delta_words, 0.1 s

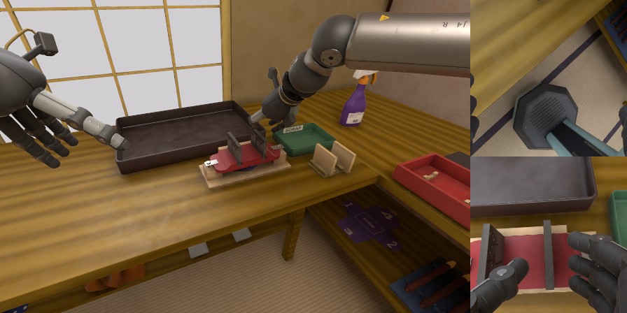R 83 299 588, -25 77 59, 92 -1 39, 35, tips 0 -28 145, 23 26 147, 0 26 147, -23 26 147. L -222 182 285, 41 89 20, 87 -32 -36, 126, tips 0 76 145, 23 -74 147, 0 -74 147, -23 -74 147. Base. Camera 471, 0 58 82, 100 0 0

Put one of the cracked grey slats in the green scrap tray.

R down 4 away 2 close 2t500502500i500498500m500498500r500498500 L right 0 B500500500
